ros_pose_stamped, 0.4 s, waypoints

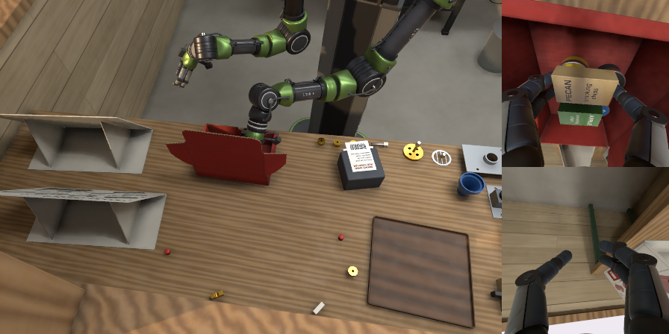R 328 -565 82, 31 -50 -81, 86 51 1, 39, tips 0 -29 146, 12 28 147, -12 28 146. L 526 -178 53, 6 -20 -98, 96 28 0, 77, tips 0 46 145, 12 -48 147, -12 -48 147. Base. Camera 1082 138 1057, -44 -25 -86, -42 91 -4
right_pose: {position: {x: 0.3278, y: -0.5650, z: 0.0825}, orientation: {x: 0.473, y: 0.826, z: -0.146, w: 0.270}}
right_gripper: {position: 0.0393}
right_thumb: {thumb_x: 0.0000, thumb_y: -0.0287, thumb_z: 0.1455}
right_index: {index_x: 0.0115, index_y: 0.0278, index_z: 0.1467}
right_middle: {middle_x: -0.0115, middle_y: 0.0276, middle_z: 0.1465}
left_pose: {position: {x: 0.5260, y: -0.1777, z: 0.0528}, orientation: {x: 0.598, y: 0.795, z: -0.064, w: 0.083}}
left_gripper: {position: 0.0769}
left_thumb: {thumb_x: 0.0000, thumb_y: 0.0457, thumb_z: 0.1448}
left_index: {index_x: 0.0115, index_y: -0.0484, index_z: 0.1466}
left_middle: {middle_x: -0.0115, middle_y: -0.0483, middle_z: 0.1465}
base: {forward: 0.0000, left: 0.0000, turn_left: 0.000}

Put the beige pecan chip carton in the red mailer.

right_pose: {position: {x: 0.3278, y: -0.5648, z: 0.0826}, orientation: {x: 0.473, y: 0.826, z: -0.147, w: 0.270}}
right_gripper: {position: 0.0388}
right_thumb: {thumb_x: 0.0000, thumb_y: -0.0286, thumb_z: 0.1455}
right_index: {index_x: 0.0115, index_y: 0.0280, index_z: 0.1466}
right_middle: {middle_x: -0.0115, middle_y: 0.0276, middle_z: 0.1464}
left_pose: {position: {x: 0.5264, y: -0.1781, z: 0.0539}, orientation: {x: 0.597, y: 0.795, z: -0.064, w: 0.083}}
left_gripper: {position: 0.0838}
left_thumb: {thumb_x: 0.0000, thumb_y: 0.0500, thumb_z: 0.1447}
left_index: {index_x: 0.0115, index_y: -0.0524, index_z: 0.1469}
left_middle: {middle_x: -0.0115, middle_y: -0.0523, middle_z: 0.1469}
base: {forward: 0.0000, left: -0.0001, turn_left: 0.000}
